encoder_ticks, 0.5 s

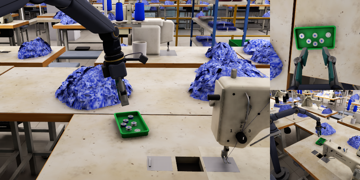R joints -56 66 3 56 -12 51 49, 462 492 109, 17 5 -98, 25 -97 0, 41. Camera 540 -390 462, -4 94 -34, 100 4 -1
1415,2799,2082,2683,1909,2627,2607,41

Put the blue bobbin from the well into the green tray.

1416,2793,2084,2672,1912,2651,2601,58
